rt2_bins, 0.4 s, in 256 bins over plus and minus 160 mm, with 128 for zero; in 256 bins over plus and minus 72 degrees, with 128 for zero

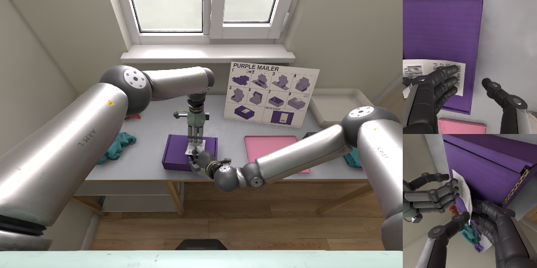R 496 26 866, 69 44 -57, -61 -5 -79, 0, tips 0 -8 145, 23 13 147, 0 6 145, -23 13 147. L 614 21 847, -14 2 -99, 99 -9 -14, 44, tips 0 32 145, 23 -30 147, 0 -30 147, -23 -31 146. Base. Head 0 52. Camera 130 -1 1480, 61 0 -79, 0 -100 0

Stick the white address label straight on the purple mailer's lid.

0 129 128 133 128 128 128 255 128 125 129 128 129 128 128 134 130 128 129 128 127 128 123 128 128 128 164 128 128 128 128 128 128 128 128 128 128 128 128 128 128 128 128 128
